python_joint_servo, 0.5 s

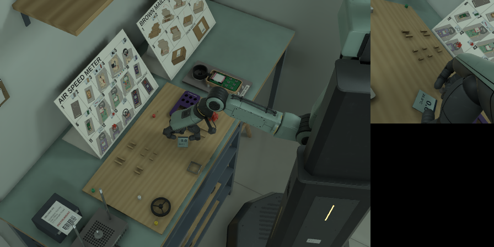R joints -78 2 101 10 -67 -16, 139 506 810, 0 0 -100, -5 100 0, 28, tips 22 23 129, 22 90 131, 8 52 89, -13 49 79. Torso joints 692. Base. Camera -848 358 2288, 58 8 -81, 12 -99 -1
arm.servo_j([-1.355, 0.037, 1.756, 0.171, -1.171, -0.278])
arm.gripper.move(0.028)
arm.move_thumb(0.022, 0.023, 0.129)
arm.move_index(0.022, 0.090, 0.131)
arm.move_middle(0.008, 0.052, 0.089)
arm.move_ring(-0.013, 0.049, 0.079)
torso.move(0.692)
base.move(0.000, 0.000, 0.000)

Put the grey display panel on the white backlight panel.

arm.servo_j([-1.355, 0.032, 1.721, 0.172, -1.132, -0.286])
arm.move_ring(-0.014, 0.049, 0.079)
